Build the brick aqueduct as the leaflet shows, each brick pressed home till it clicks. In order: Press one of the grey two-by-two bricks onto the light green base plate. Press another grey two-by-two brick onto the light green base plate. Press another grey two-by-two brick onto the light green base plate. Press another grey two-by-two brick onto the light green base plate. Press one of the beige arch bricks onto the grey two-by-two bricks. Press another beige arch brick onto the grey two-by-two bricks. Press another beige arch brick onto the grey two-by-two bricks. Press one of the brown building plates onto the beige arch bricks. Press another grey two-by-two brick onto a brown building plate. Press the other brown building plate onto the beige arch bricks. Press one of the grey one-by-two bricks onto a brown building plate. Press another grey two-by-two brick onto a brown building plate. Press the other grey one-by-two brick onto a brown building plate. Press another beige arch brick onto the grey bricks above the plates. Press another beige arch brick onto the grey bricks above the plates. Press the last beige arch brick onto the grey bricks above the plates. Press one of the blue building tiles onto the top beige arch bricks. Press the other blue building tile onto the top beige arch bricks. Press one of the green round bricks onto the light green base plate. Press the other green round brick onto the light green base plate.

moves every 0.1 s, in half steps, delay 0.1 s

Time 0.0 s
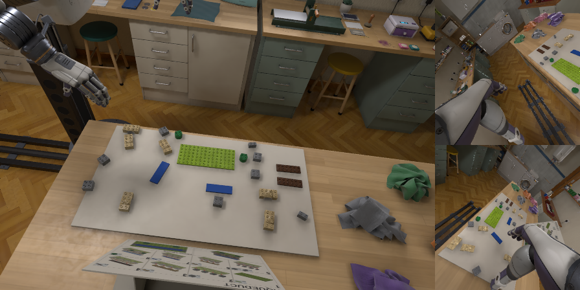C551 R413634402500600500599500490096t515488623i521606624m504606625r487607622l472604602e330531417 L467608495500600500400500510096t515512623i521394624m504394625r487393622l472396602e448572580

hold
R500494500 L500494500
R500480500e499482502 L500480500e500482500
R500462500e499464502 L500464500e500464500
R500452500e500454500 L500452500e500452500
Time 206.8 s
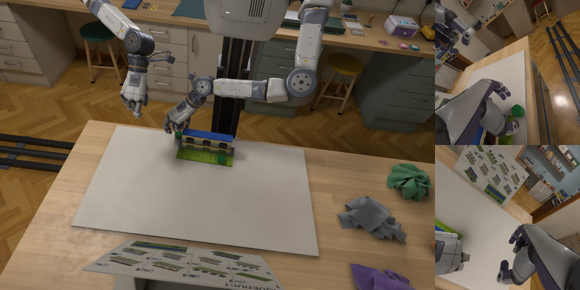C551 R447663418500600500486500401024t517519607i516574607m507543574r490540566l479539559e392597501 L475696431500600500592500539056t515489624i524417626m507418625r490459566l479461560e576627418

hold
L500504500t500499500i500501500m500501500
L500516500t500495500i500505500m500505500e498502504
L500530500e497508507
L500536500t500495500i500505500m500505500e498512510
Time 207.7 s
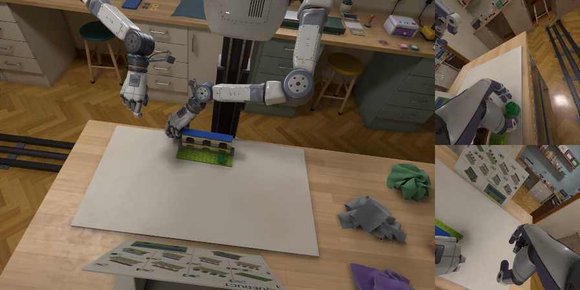C551 R447663418500600500486500401024t517519607i516574607m507543574r490540566l479539559e392597501 L475703431500600500592500539041t515482624i524426626m507426625r490459566l479461560e575630421

Lt500496500i500506500m500505500
Lt500496500i500506500m500505500
Lt500496500i500506500m500505500
Lt500496500i500506500m500505500
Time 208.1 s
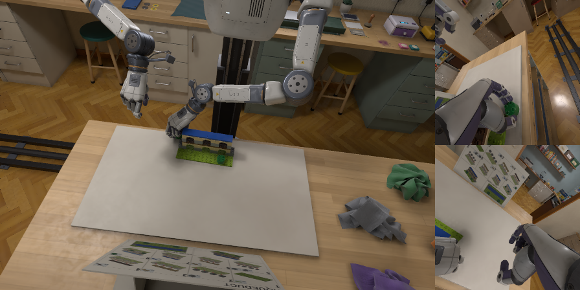C551 R447663418500600500486500401024t517519607i516574607m507543574r490540566l479539559e392597501 L475704431500600500592500539030t515477624i524433626m506432625r490459566l479461560e575630421

L500498500t500501500i500500499m500503500
L500480500t500492498i499505498m500503498r500500499l500500499
L500458500t501483496i498508498m499506497r500500497l500500497
L500428500t502479495i498509498m499507497l501500497
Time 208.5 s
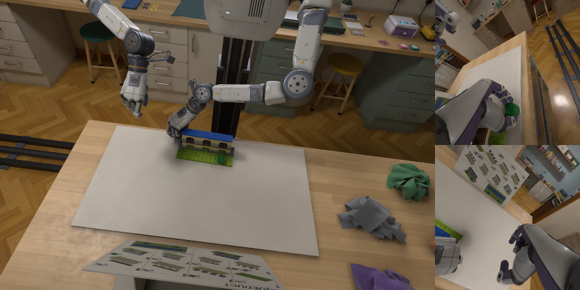C551 R447663418500600500486500401024t517519607i516574607m507543574r490540566l479539559e392597501 L475702431500600500592500539027t515477625i524435625m507435625r490459566l479461560e575629420

L501406498t502481495r500500497e506452468
L500390500t502481495i499511497m500509497r500500497l501499497e503442464
L502386495500504500500t502479494i499512496m500510496e506436463
L512400475500516500500r500500497l500500498e520428461
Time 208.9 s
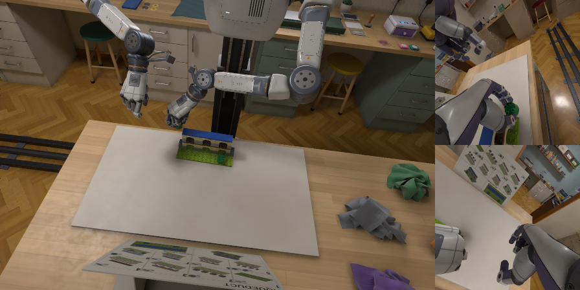C551 R447663418500600500486500401024t517519607i516574607m507543574r490540566l479539559e392596501 L475685431500600499592500539025t515475624i524435626m506435625r490460562l479461556e576621415

L523424445500532500500i498512496r500500497l500500498e537414458
L535462419503544499500t502478494l500500498
L541494405503552499500r500499497l500499498
L539522406502550501500
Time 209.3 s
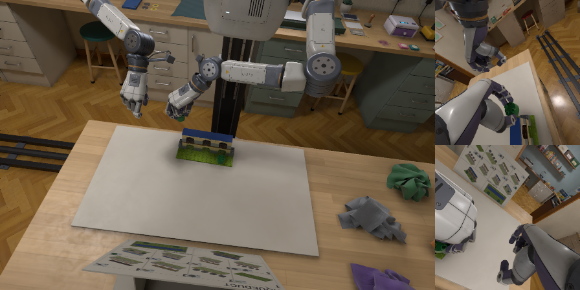C551 R447663418500600500486500401024t517519607i516574607m507543574r490540566l479539559e392596501 L481669420501600500599499516024t515475624i524436625m506436625r490460559l479460553e585601406

L532538416499546502500
L524558438500534500500r499499499l500499499
L514580465500520500500
L506588487500510500500
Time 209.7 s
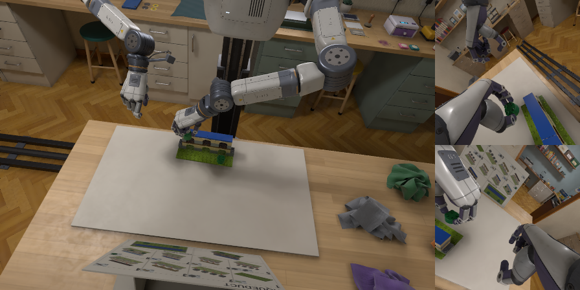C551 R447663418500600500486500401024t517519607i516574607m507543574r490540566l479539559e392596501 L486676405500600500600500490024t515475624i524436625m506435625r490459557l479459552e587599405

L503572499r500499499
L500542500
L499518502
hold
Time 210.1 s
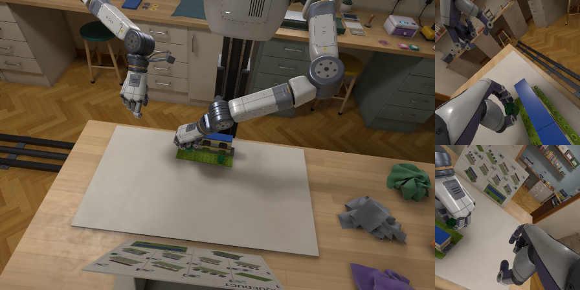C551 R447663418500600500486500401024t517519607i516574607m507543574r490540566l479539559e392596501 L487691403500600500599500486024t515475624i524436625m506435625r490458556l478459551e585610409

hold
hold
L500516504500496500500e497500501
L499532506499492502500
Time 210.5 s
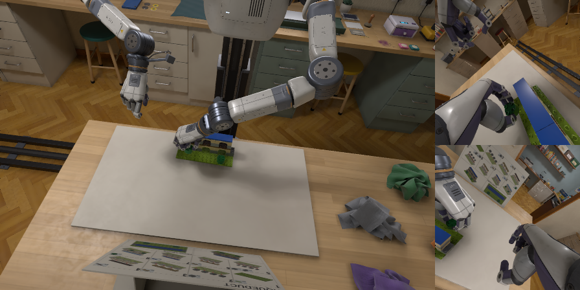C551 R447663418500600500486500401024t517519607i516574607m507543574r490540566l479539559e392597501 L487691404500600500599500486024t515475624i524436625m506435625r490457556l478459551e585610409

L499540506499492502500
L500538504500496500500t504478493
L499532502
L499526502
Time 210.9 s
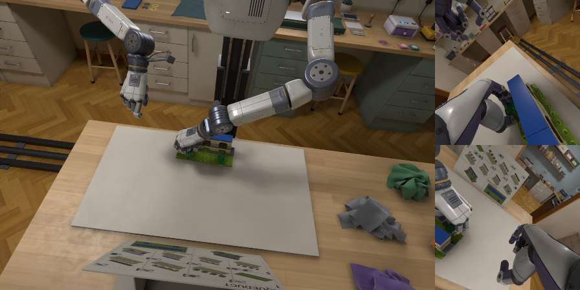C551 R447663418500600500486500401024t517519607i516574607m507543574r490540566l479539559e392596501 L487698405499600499600501490024t515475624i524436625m506436625r490457556l478459551e583613410

L500516504
L501510507
L500504504
L498504499
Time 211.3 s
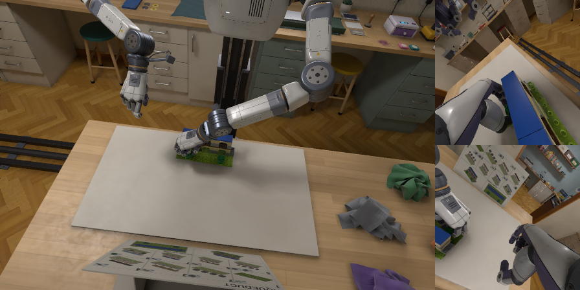C551 R447663418500600500486500401024t517519607i516574607m507543574r490540566l479539559e392596501 L487701405500600499600500490024t516475624i525436625m506436625r490457556l478459551e583616411

L499502497
L500502496
L503502497
L504504500
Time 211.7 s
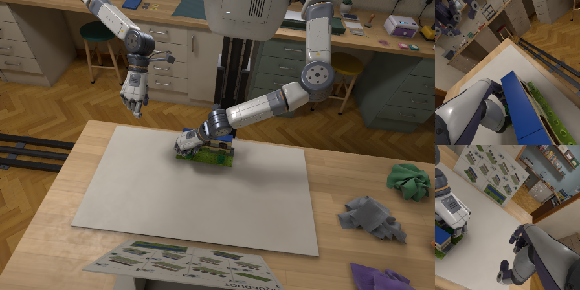C551 R447663418500600500486500401024t517519607i516574607m507543574r490540566l479539559e392596501 L487701405500600499600500490024t516475624i525436625m506436625r490457556l478459551e582616411

L503506499
L500510500
L500518500t502479494i497513496m500509497
L500526500
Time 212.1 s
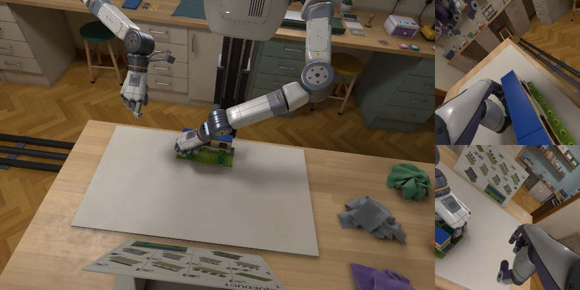C551 R447663418500600500486500401024t517519607i516574607m507543574r490540566l479539559e392596501 L487702405499600499600501490024t516475624i525436625m506436625r490457556l478459551e583616411

L500524500
L503518499t502478494i498511497m500509497
L503508499
L503500499e500492496
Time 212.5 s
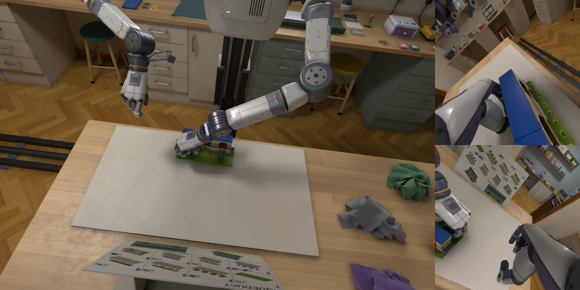C551 R447663419500600500486500401024t517519607i516574607m507543574r490540566l479539559e392596501 L487703405499600499600501490024t515475624i524437625m506436624r490457556l478459551e582617412

L503500499
hold
hold
L500500500t501484496i498509497m500507497
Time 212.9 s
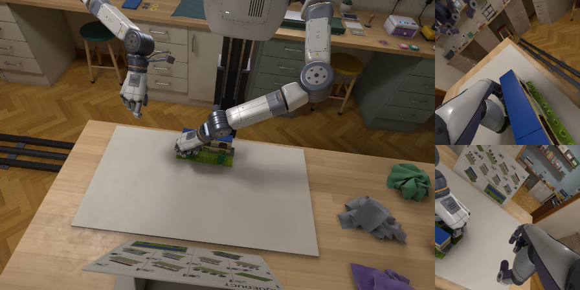C551 R447663418500600500486500401024t517519607i516574607m507543574r490540566l479539559e392596501 L487703405499600499600500490024t515475624i524436626m506436625r490457556l478459551e582616411

L500498500t500495499i499503499m500503499
Lt500501500i500499500m500499500
L501494498t500503500i500497500m500497500
L503478499t500505500i500495500m500495500
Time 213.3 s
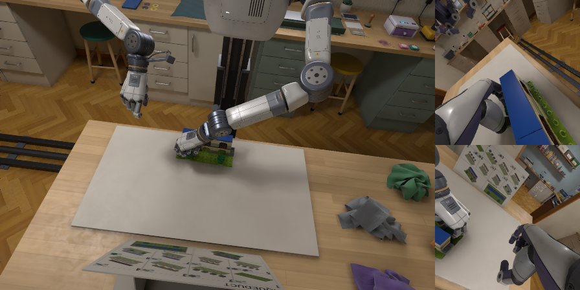C551 R447663418500600500486500401024t517519607i516574607m507543574r490540566l479539559e392596501 L487702405500600500600500490028t515477624i524434626m506434625r490457556l478459551e582616411

L507460499t500516500i500485500m500482500r500500503l500500503
L529442498t500519500i500477499m500479500r500501504l500501503
L553430495t500513500i500482499m500483500r500502507l501502506e563446478
L574426492r500501504e581442482
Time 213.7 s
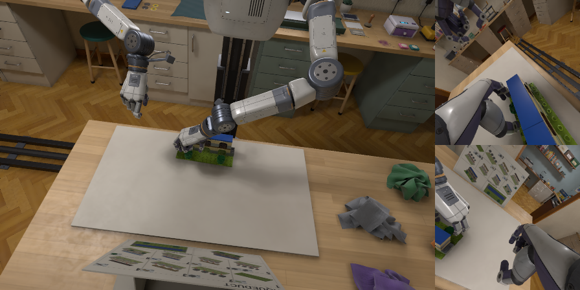C551 R446663418500600500486500401024t517519607i516574607m507543574r490540566l479539559e392596501 L491694405500600499600500490063t515493624i524415625m506415625r490458559l478459554e586611409

L585430493i500498500r500500503l500500503e588444490
L587432492r500500502l500500502e593448499
L590432491r500501503e592450507
L587432492r500500502e594450515
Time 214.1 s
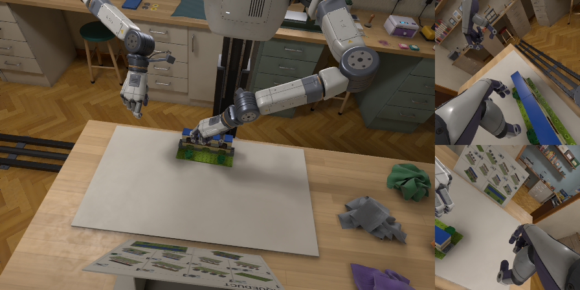C551 R447663418500600500486500401024t517519607i516574607m507543574r490540566l479539559e392596501 L508679403499600499600501490071t515496624i524410625m506411625r490459564l478461558e604600407

L587432492r500500501l500500501e589454521
L585436493503500499500e587456526
L578444492
L558472493
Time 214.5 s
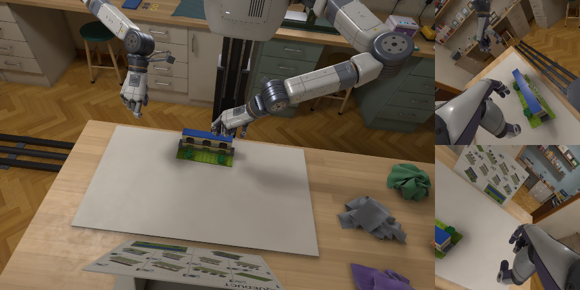C551 R447663418500600500486500401024t517519607i516574607m507543574r490540566l479539559e392596501 L525666402499600500600501490071t515496624i524410625m506411625r490459566l478461559e623590411

L535496496
L514508498
hold
hold
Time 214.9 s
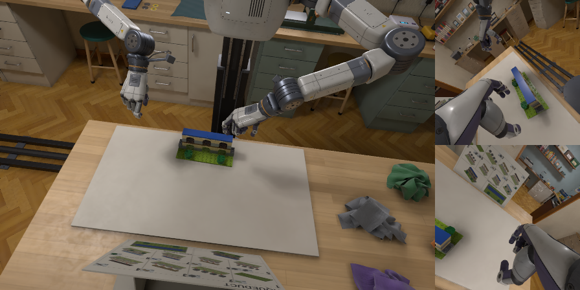C551 R447663418500600500486500401024t517519607i516574607m507543574r490540566l479539559e392596501 L532664401499600500600501490071t515496624i524410625m506411625r490459566l478461559e630588415

hold
hold
hold
L500500500
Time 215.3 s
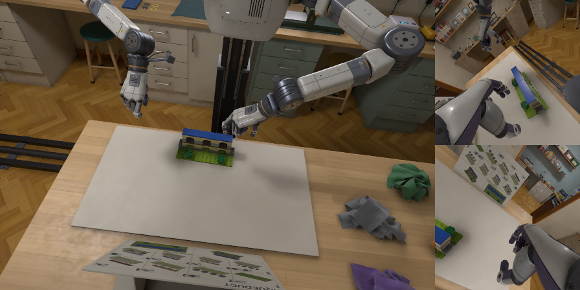C551 R447663418500600500486500401024t517519607i516574607m507543574r490540566l479539559e392597501 L532664401500600500600500490071t515496624i524410625m506411625r490459566l478461559e630588415

hold
hold
hold
hold
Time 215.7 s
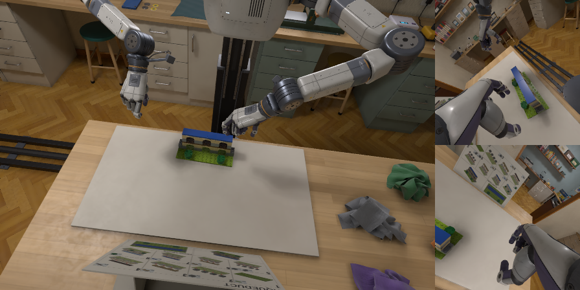C551 R447663418500600500486500401024t517519607i516574607m507543574r490540566l479539559e392597501 L532664401500600500600500490071t515496624i524410625m506411625r490459566l478461559e630588415

done
